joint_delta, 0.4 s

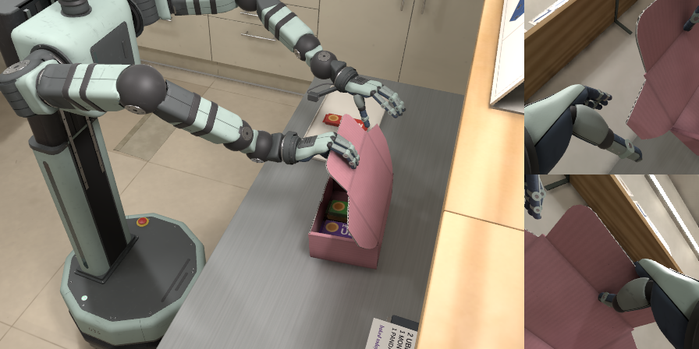R joints 109 3 30 76 -2 64 -32, 741 -51 1042, 88 6 -47, 47 3 88, 2, tips 13 33 104, 18 46 105, 3 48 105, -10 48 102. L joints 96 33 60 68 -11 12 -73, 760 142 1023, 64 -28 -71, -66 27 -70, 81, tips 12 11 103, 18 -89 104, 3 -89 105, -11 -91 103. Torso joints 729. Base. Camera 883 -872 1779, -28 67 -69, 92 38 -1

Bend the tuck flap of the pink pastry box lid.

R491543650431660286470499t501506498i498498500m500500500r498501499 L500500500501499500500500t500500500i500500500m500500500r500501500 B500500500
